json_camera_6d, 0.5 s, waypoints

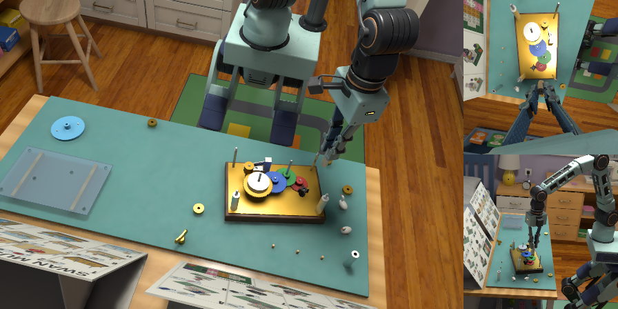R 213 -14 776, -9 62 78, -25 -77 58, 14. Base. Camera 772, 9 -61 -79
{"arm": {"position": [0.213, -0.014, 0.776], "rotation": [-0.963, 0.146, -0.227, -0.254, -0.771, 0.583], "gripper": 0.014}, "base": [0.000, 0.000, 0.000]}

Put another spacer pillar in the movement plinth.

{"arm": {"position": [0.212, -0.048, 0.807], "rotation": [-0.966, 0.142, -0.218, -0.245, -0.778, 0.578], "gripper": 0.000}, "base": [0.000, 0.000, 0.000]}
